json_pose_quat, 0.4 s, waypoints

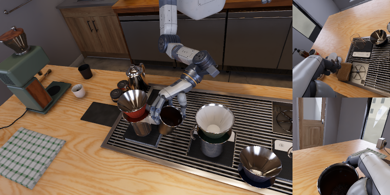R 528 -457 190, 45 -45 -78, -27 -89 36, 63, tips 15 8 124, 24 87 126, 6 87 125, -10 42 56, -22 41 51. L 381 -44 417, 0 0 -100, -100 0 0, 96, tips 15 12 123, 21 -106 124, 4 -106 125, -13 -107 122, -28 -104 102. Camera 913 -586 702, -71 14 -69, 38 90 -20
{"right": {"position": [0.528, -0.457, 0.190], "rotation": [0.214, 0.939, -0.083, 0.256], "gripper": 0.063, "thumb": [0.015, 0.008, 0.124], "index": [0.024, 0.087, 0.126], "middle": [0.006, 0.087, 0.125], "ring": [-0.010, 0.042, 0.056], "little": [-0.022, 0.041, 0.051]}, "left": {"position": [0.381, -0.044, 0.417], "rotation": [0.000, 0.707, -0.707, 0.000], "gripper": 0.096, "thumb": [0.015, 0.012, 0.123], "index": [0.021, -0.106, 0.124], "middle": [0.004, -0.106, 0.125], "ring": [-0.013, -0.107, 0.122], "little": [-0.028, -0.104, 0.102]}}

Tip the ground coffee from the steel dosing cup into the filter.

{"right": {"position": [0.534, -0.439, 0.232], "rotation": [0.232, 0.950, 0.056, 0.202], "gripper": 0.048, "thumb": [0.017, 0.022, 0.124], "index": [0.024, 0.080, 0.126], "middle": [0.006, 0.080, 0.124], "ring": [-0.010, 0.042, 0.057], "little": [-0.021, 0.041, 0.052]}, "left": {"position": [0.381, -0.043, 0.417]}}
